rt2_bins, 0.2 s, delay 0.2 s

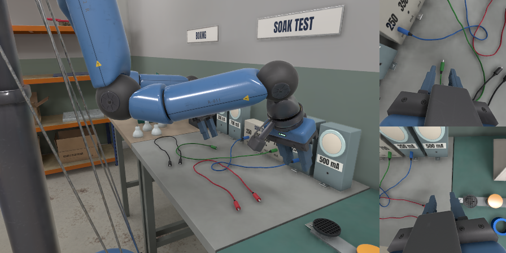R 483 -426 134, 48 9 -87, 19 -98 0, 35. L 528 34 53, 11 -49 -86, -97 -22 0, 34. Base. Camera 11 -802 392, 43 85 -29, 89 -46 -2

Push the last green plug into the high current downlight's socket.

0 128 128 128 128 128 128 160 129 124 117 128 128 128 186 128 128 128
